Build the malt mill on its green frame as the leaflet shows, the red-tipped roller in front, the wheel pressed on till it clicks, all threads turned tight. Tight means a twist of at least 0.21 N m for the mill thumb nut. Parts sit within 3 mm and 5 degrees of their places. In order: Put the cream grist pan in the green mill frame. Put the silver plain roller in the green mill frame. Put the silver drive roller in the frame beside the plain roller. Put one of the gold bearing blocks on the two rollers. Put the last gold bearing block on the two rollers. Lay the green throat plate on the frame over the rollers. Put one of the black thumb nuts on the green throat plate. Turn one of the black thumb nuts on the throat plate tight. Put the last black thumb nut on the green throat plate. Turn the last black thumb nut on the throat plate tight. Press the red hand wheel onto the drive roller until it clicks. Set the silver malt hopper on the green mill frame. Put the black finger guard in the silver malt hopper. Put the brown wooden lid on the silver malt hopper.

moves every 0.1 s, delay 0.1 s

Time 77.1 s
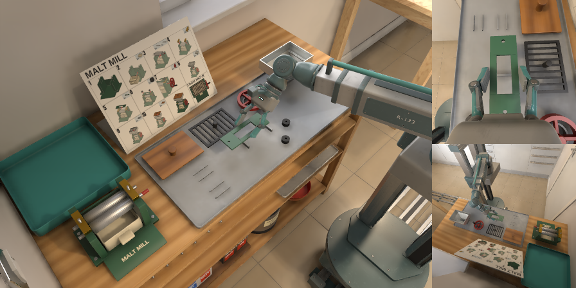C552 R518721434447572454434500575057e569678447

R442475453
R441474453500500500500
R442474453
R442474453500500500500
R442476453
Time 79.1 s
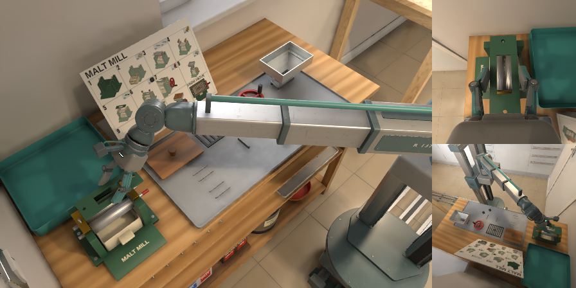C552 R428696364447571454434500575057e483657389

R499499499
hold
hold
hold
R499501499
R497502497
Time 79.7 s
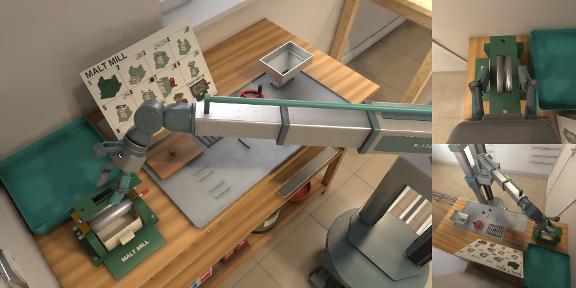C552 R428695363447571453434500575057e483657389

R493504493
R491506491
R491508491
R493509494
R496510497
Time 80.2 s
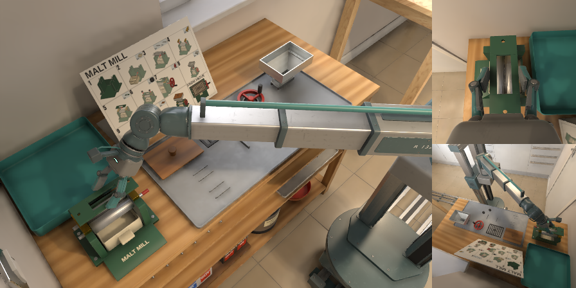C552 R425697360447571453434500575057e480659387

R499510499
R500511500
R500512500
R500510500
R500508500
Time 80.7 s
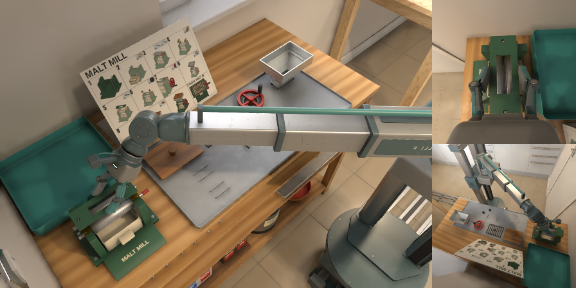C552 R424702360447571453434500575057e479663386

hold
hold
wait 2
R500501500500500500513
hold
hold
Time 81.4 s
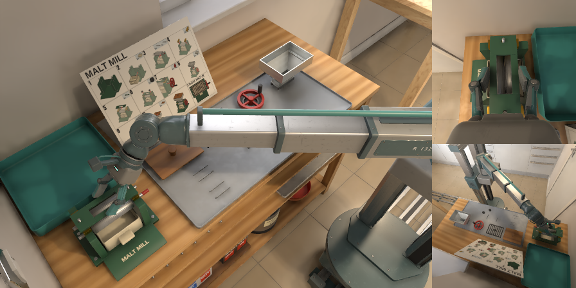C552 R424704360447571453434500575057e479664386

hold
hold
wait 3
R501496501
R504492503500499500500
R512486508501496500500
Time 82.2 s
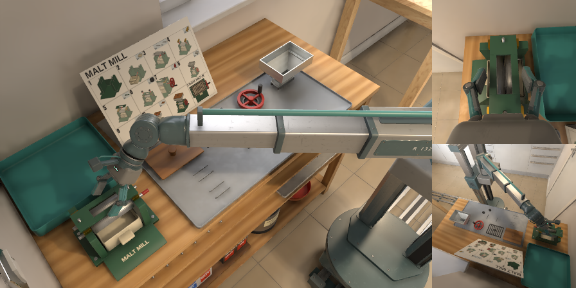C552 R424704360447571453434500575070e479665386

R522484513504491501500
R536487522507483503500
R549494529510476504500
R560503536512470505500
R566509539513467505500
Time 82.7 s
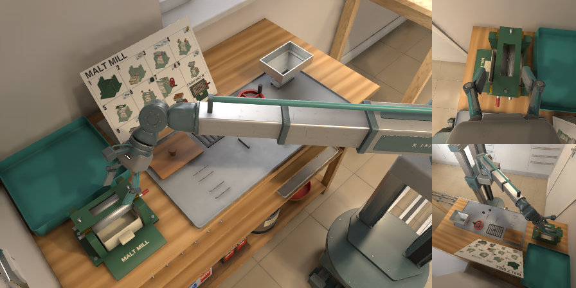C552 R435699366453573450423493564070e486659393

R569513540514465505500
R570514540514465505500
R570514541515465505500
R569514541515464505500
R569515541515464505500
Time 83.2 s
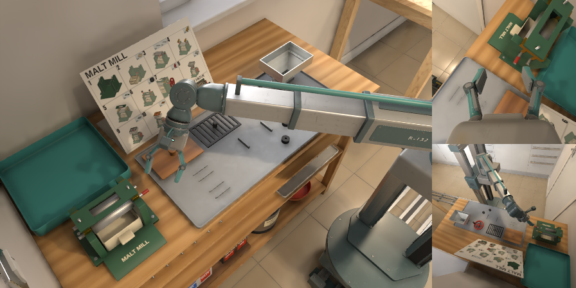C552 R463703382472580447404478518070e504660408

R569515542514464505500
R570515542514465505500
R570515542515465505500
R569515542515465505500
R569515542515465505500
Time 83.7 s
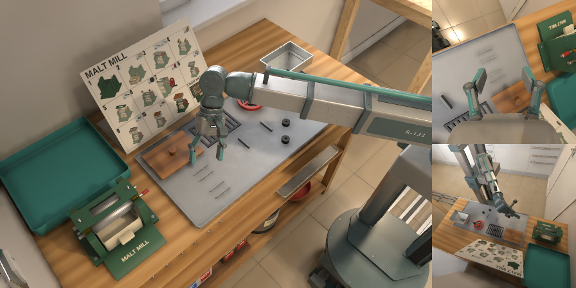C552 R492709399490589455411472465070e522661419

R569514542515465505500
R569514543515465505500
R569514543516465505500
R569515543516465505500
R568515542516464505500
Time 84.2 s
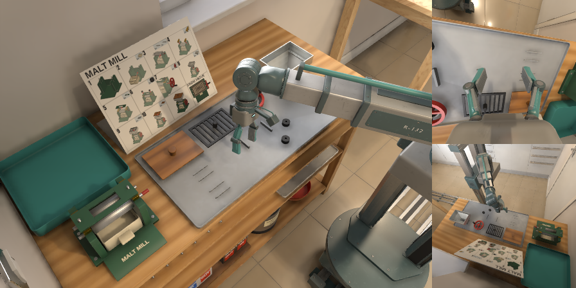C552 R520715416501596473442478422070e544662424

R567514542515465505500
R563513540514467505500
R556511536513471504500
R542508527510478503500
R528506518507485502500
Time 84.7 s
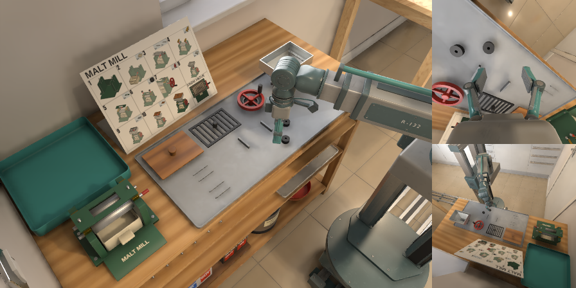C552 R548721432501600493486493401070e570665426

R514503510504492501500
R507502505
hold
hold
hold
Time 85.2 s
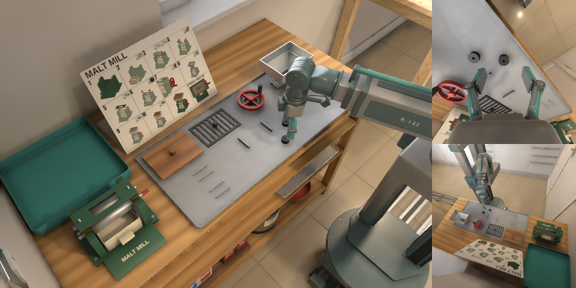C552 R555722437500600499500499400070e578666426

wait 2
R500501500500500500472
R500502500
R500505500
R500509500
R500512500
R500514500
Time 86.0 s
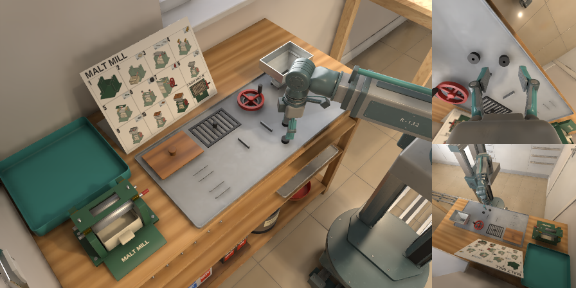C552 R555724437500600500500500400051e578668426

R500516500
R500518500
R500521500
R500522500
R500519500
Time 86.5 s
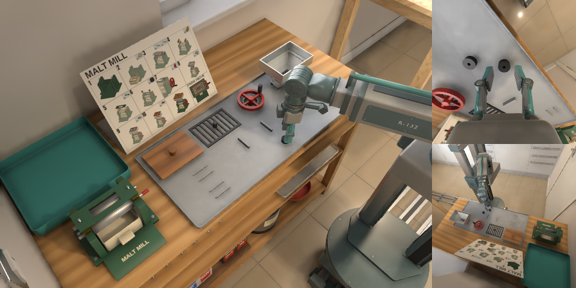C552 R555731437500600500500500400042e578673426

R500513500
R500507500
hold
hold
hold
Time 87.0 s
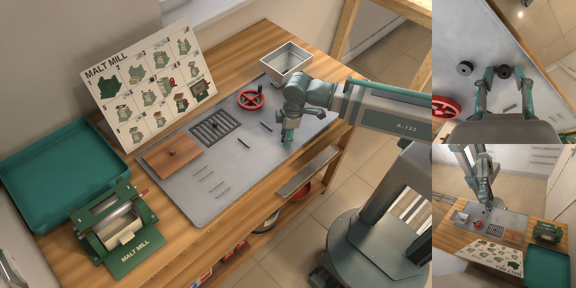C552 R555736437500600500500500400042e578677426

R500500500500500500460
R500500500500500500460
R500500500500500500460
R500500500500500500466
hold
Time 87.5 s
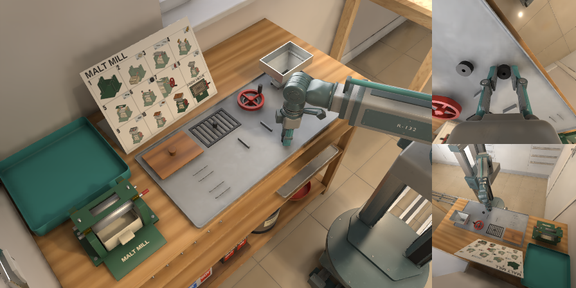C552 R555736437500600500500500400027e578677426

hold
hold
hold
R499495499
R497490498500499500500
R490480494500494500500
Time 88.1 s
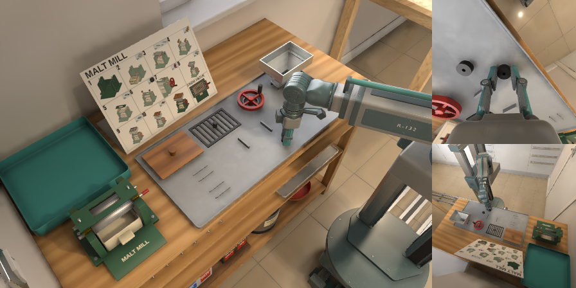C552 R555735436500600500500500400026e577677426

R480473488500488500500
R464469478500478500500
R451470469500469500500
R440473462500463500500
R434476458500459500500
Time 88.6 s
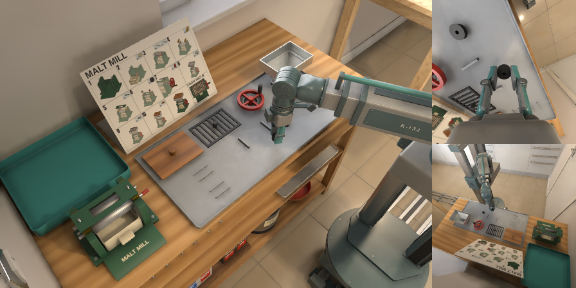C552 R543724429500600500526500403026e568669422

R431479456499458500500
R430480455499457500500
R430480455499457501500
R430480455499457501500
R430480455499457501500
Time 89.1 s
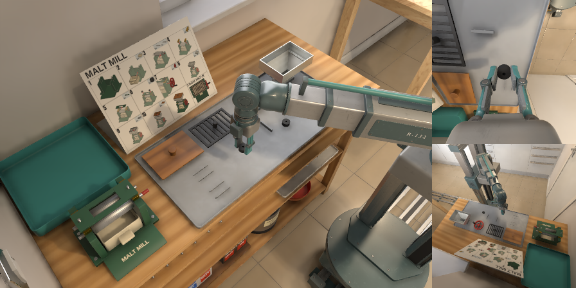C552 R514715411501600500577500436026e541661408

R430479456500457500500
R430480456500457500500
R430480455500456500500
R430481455499456500500
R430481455499455501500
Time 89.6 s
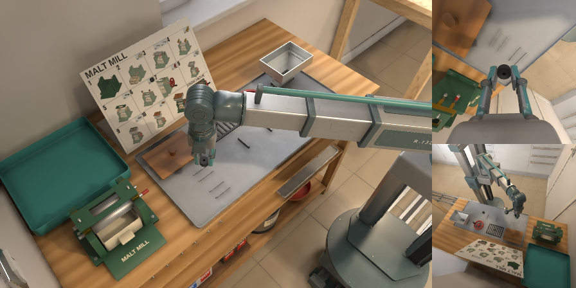C552 R484707393501600501600499493026e512654394

R430482456499455501500
R430482455499454501500
R430483455500455500500
R429484455500455500500
R429486455500456500500
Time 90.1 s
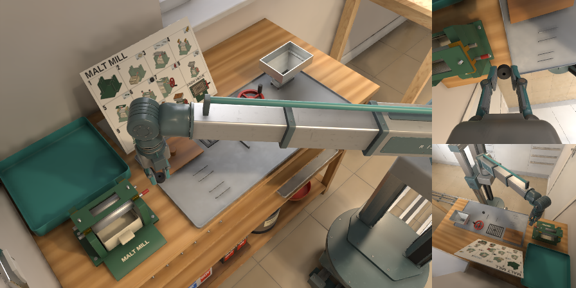C552 R455700375501600500584499555026e482647378

R429486455500457501500
R429487455499458501500
R430488455499459501500
R434490458499461500500
R441492462500465500500
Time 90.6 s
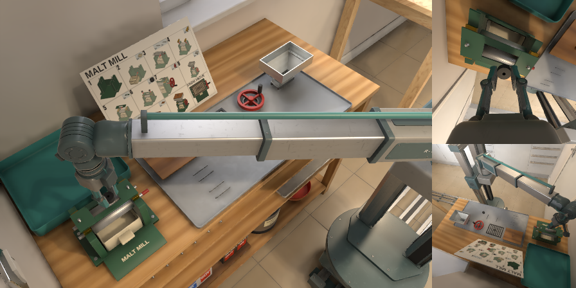C552 R425694357500600500537500593026e453641362

R456494472500473500500
R471496482500482501500
R486498491
R494499496500496501500
hold
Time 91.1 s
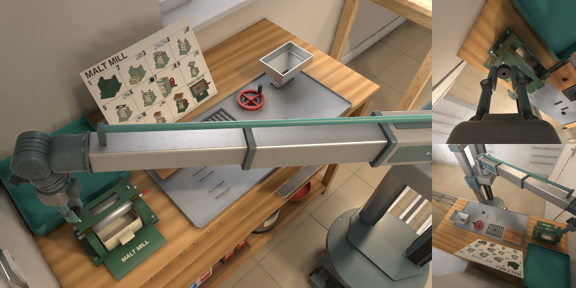C552 R410692348500600500507500600026e435639351

hold
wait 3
R499502500
R499504500
R499510500
R500514500
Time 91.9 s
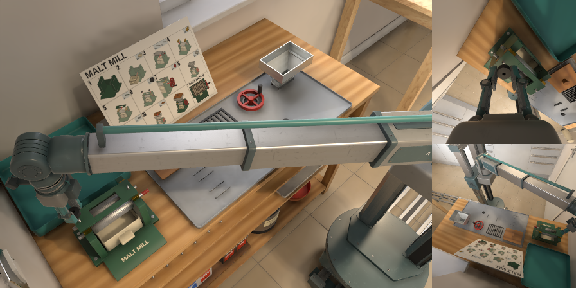C552 R410693347500600500506500600026e434639351

R500517500
R500517500
R500514500
R500511500
R500507500
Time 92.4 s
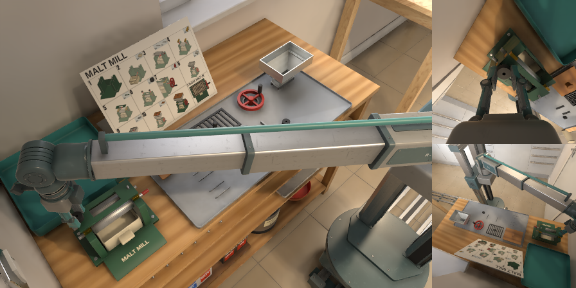C552 R410699347500600500506500600026e434645351

hold
R500502500
hold
hold
R500501500500524500500
R500501500500549500500
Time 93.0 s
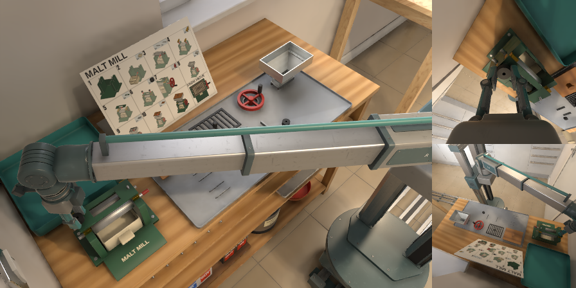C552 R410700347500600500506500600026e434646351

R500501500500570500500
R500501500500576500500
R500501500499578500500
R500501500499579500500
R500501500500579500500
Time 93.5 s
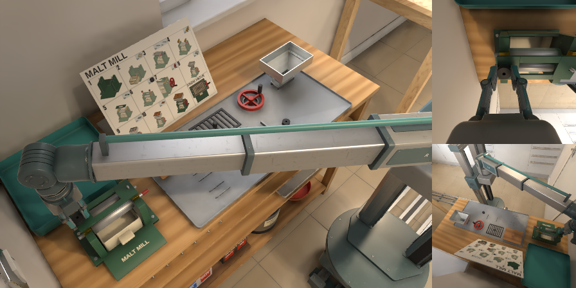C552 R410700347500600500580500560026e434646351

R500501500500579500500
R500501500500578500500
R499501500500579500500
R499501500500579500500
R499501500500579500500
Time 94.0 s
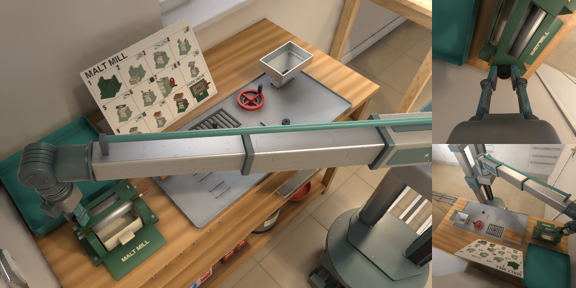C552 R410700347500600500589500454026e434646351

R499501500500579500500
R499501500500578500500
R499501500500578500500
R499501500500579500500
R499501500500579500500
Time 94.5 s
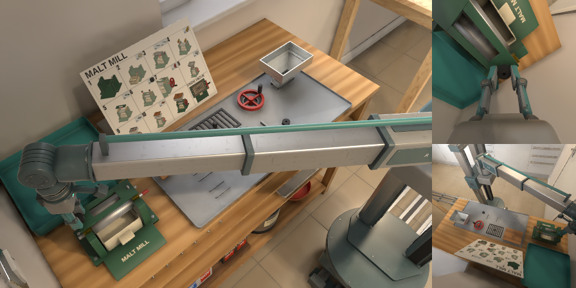C552 R410701347500600500498500400026e434646351

R499501500500579500500
R499501500500579500500
R499501500500579500500
R499500501500579500500
R499500501500578500500
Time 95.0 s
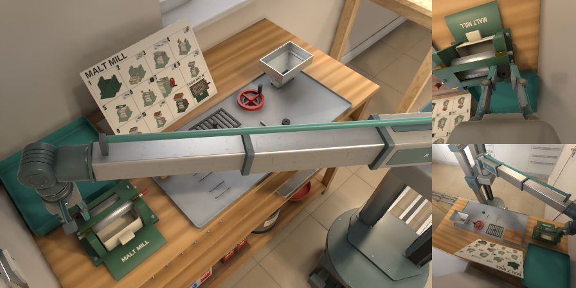C552 R410701347500600500409500459026e434646351

R499500501501578500500
R499500501501579500500
R500500501501579500500
R500500501500575500500
R500500501500554500500
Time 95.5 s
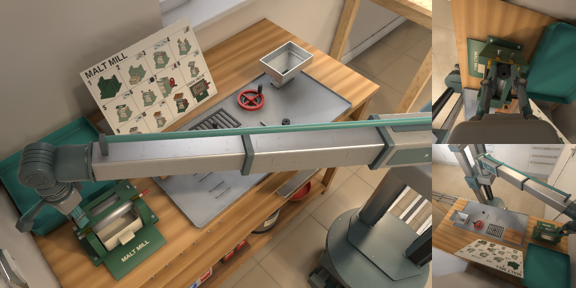C552 R410701347500600500423500564026e434646351

R500500500500530500500
hold
hold
hold
hold
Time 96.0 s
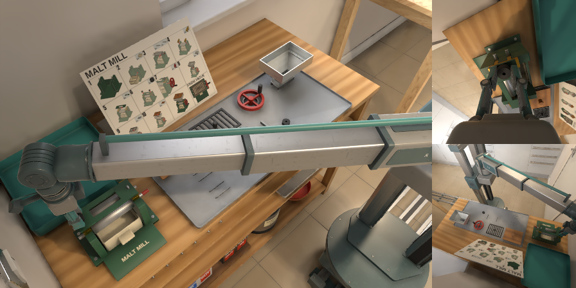C552 R410701347500600500462500592026e434646351

R500500501500475500510
R500500501500450500500
R500500501500430500500
R500500500500424500500
R500500499500422500500
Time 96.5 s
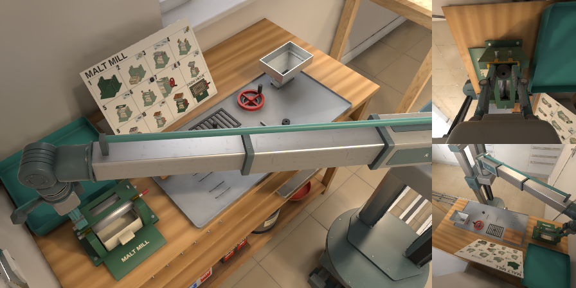C552 R410701348500600500427500568036e434646351

R500500499500422500500
R500500500500421500500
R500500500500421500500
R500500500500421500500
R500500500500422500500
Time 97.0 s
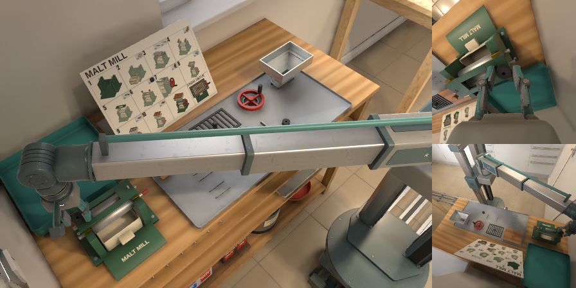C552 R410701347500600500407500464036e434646351

R500500500500422500500
R500500500500421500500
R500500500500421500500
R500500500500421500500
R500500500500422500500
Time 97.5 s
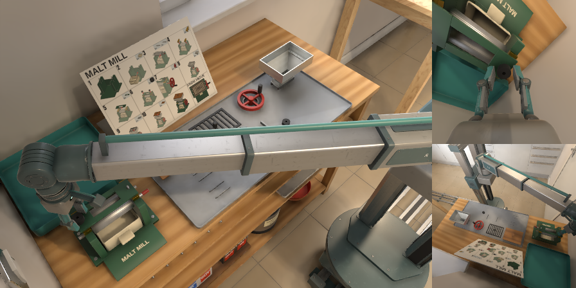C552 R410701347500600500492500400036e434646351

R500500500500422500500
R500500500500421500500
R500500500500421500500
R500500500500421500500
R500500500500422500500
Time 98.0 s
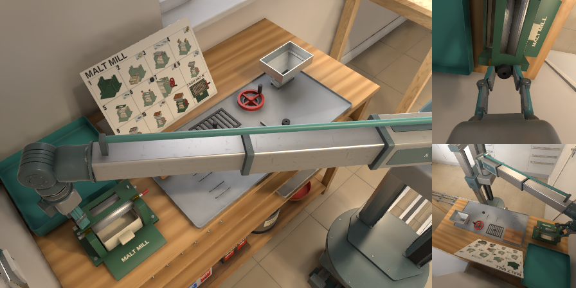C552 R410701347500600500586500449036e434646351

R500500500500422500500
R500500500500421500500
R500500500500421500500
R500500500500421500500
R500500500500422500500
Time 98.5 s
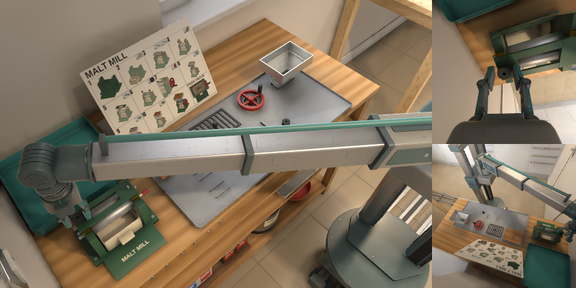C552 R410701347500600500583500555036e434646351

R500500500500426500500
R500500500500446500500
hold
hold
R500500500500497500500
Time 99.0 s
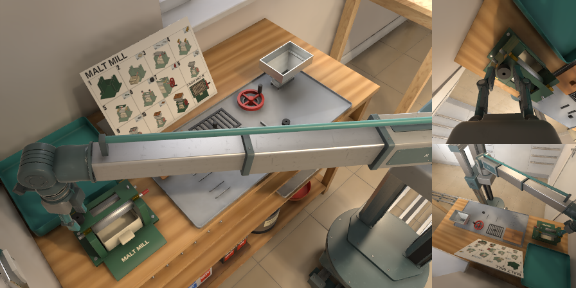C552 R410701347500600500508500600036e434646351

hold
hold
hold
R500500500500525500464
R500500500500550500500
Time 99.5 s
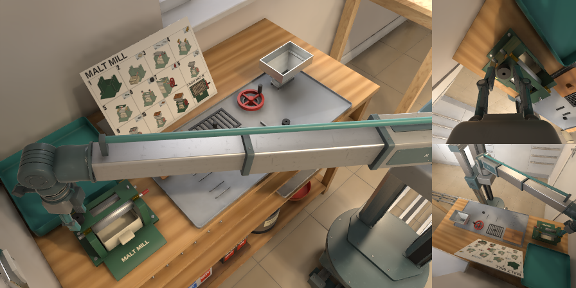C552 R410701347500600500506500600036e434646351

R500500500500570500500
R500500500500576500500
R500500500500578500500
R500500500500579500500
R500500500500579500500
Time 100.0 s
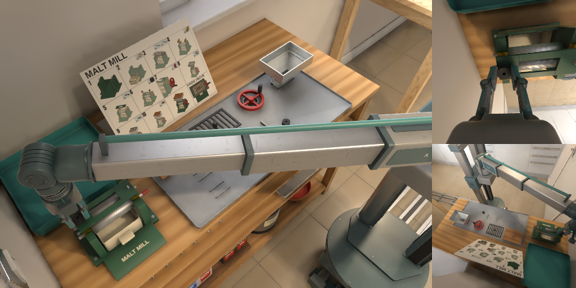C552 R410701347500600500586500551027e434646351

R500500500500579500500
R500500500500578500500
R499500500500578500500
R499500500500579500500
R499500500500579500500
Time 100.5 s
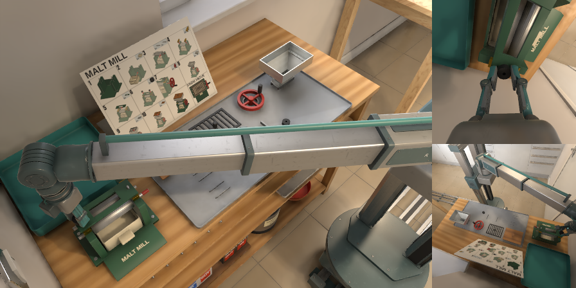C552 R410701347500600500583500445027e434646351

R499500500500579500500
R499500500500579500500
R499500500500579500500
R499500500500579500500
R499500500500578500500
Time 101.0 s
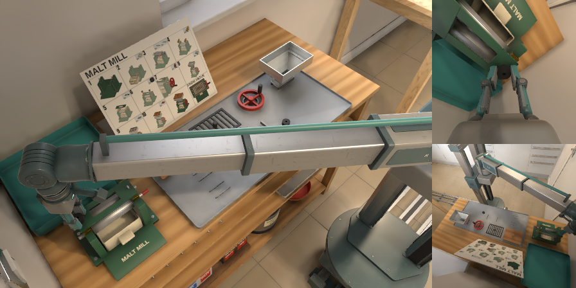C552 R410701347500600500486500401027e434646351

R499500500500578500500
R499500500500579500500
R499500500500579500500
R499500501500579500500
R499500501500579500500
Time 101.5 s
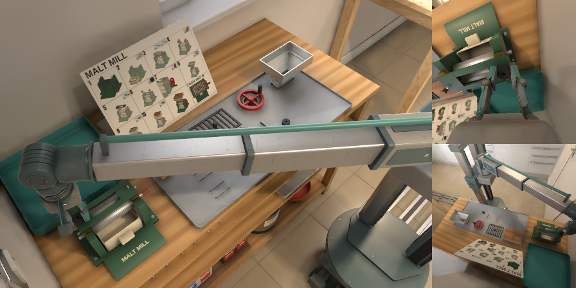C552 R410701347500600500405500469027e434646351

R499500501500579500500
R499500501500579500500
R500500501500579500500
R500500501500574500500
R500499501500554500500
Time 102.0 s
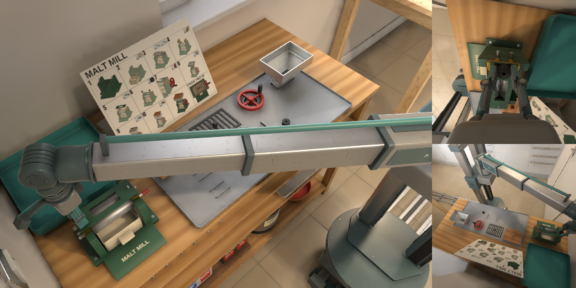C552 R410701347500600500431500573027e434647351

hold
hold
hold
hold
hold
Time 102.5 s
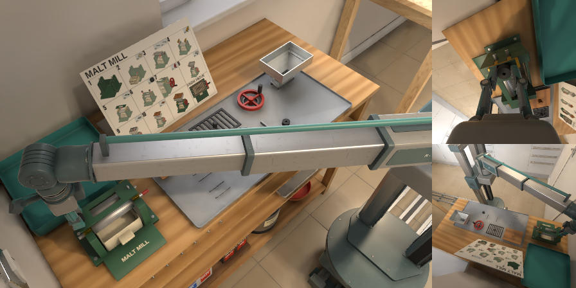C552 R410701347500600500461500592027e435646351

R500499500500475500510
R500499500500450499509
R500499500500430499500
R500500500500424500500
R500501500500422500500
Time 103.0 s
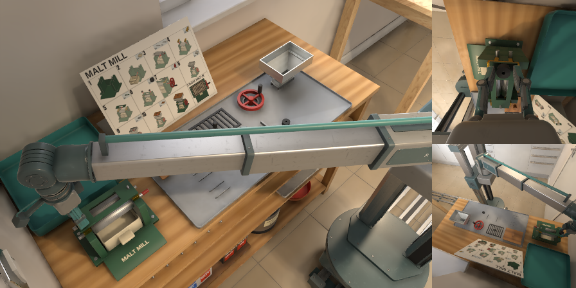C552 R410701348500600500420500560036e434646351

R500501500500422500500
R500500500500422500500
R500500500500422500500
R500500500500421500500
R500500500500421500500
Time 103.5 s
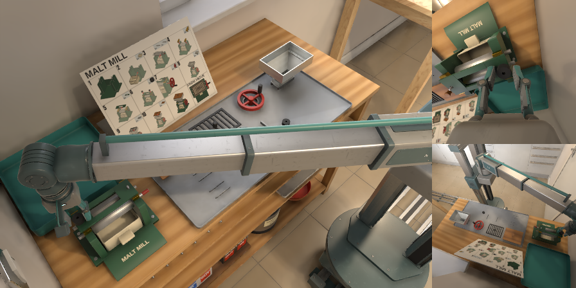C552 R410701347500600500411500454036e434646351

R500500500500421500500
R500500500500421500500
R500500500500421500500
R500500500500422500500
R500500500500422500500
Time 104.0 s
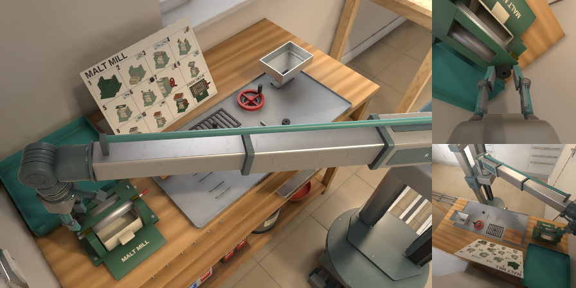C552 R410701347500600500503500400036e434646351

R500500500500422500500
R500500500500421500500
R500500500500421500500
R500500500500421500500
R500500500500421500500
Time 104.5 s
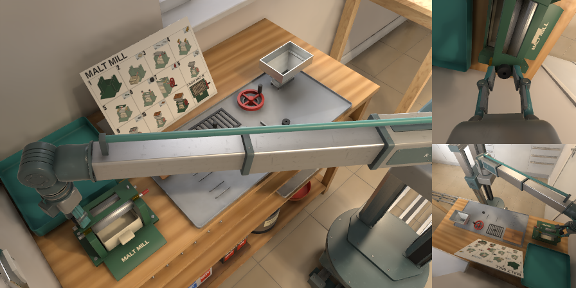C552 R410701347500600499591500459036e434646351

R500500500500421500500
R500500500500422501500
R500500500500422501500
R500500500500422501500
R500500500500421500500
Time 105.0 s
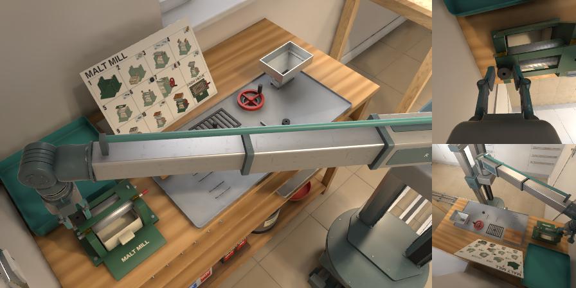C552 R410701347500600500577500564036e434646351

R500500500500425500500
R500500500500446500500
R500500500500470500500
hold
hold
